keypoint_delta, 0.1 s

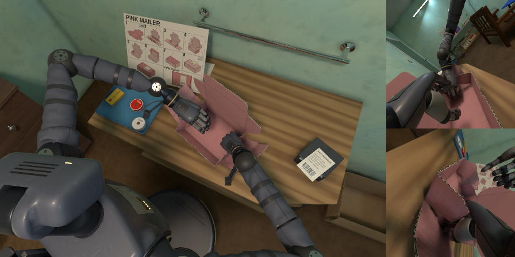R 66 926 347, 35 85 39, -75 1 66, 0, tips 15 37 125, 21 50 124, 4 52 124, -12 48 121, -28 50 109. L -82 807 381, 35 93 -11, -70 33 63, 51, tips 15 -13 124, 21 -79 126, 4 -79 125, -13 -80 122, -27 -83 109. Base. Camera 945, -11 90 42, 99 12 0

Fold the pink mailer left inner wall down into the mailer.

R504515502501502495501503495t502513496i500497499m500500500r500499500l500500500 L460511475543486458513473470t501493499i500503499m500501500r500502500l500503500
